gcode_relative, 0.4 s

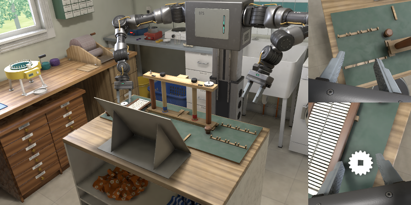R 537 -385 38, 42 25 -87, 52 -86 0, 60. L 480 370 210, 48 -22 -85, -41 -91 0, 56. Base. Camera 1664 754 826, -69 -56 -46, -59 80 -8

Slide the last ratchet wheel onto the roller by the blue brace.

T1 G91 G1 X0.9 Y0.2 Z-5.3 A0.3 B0.0 C0.0 S60.2
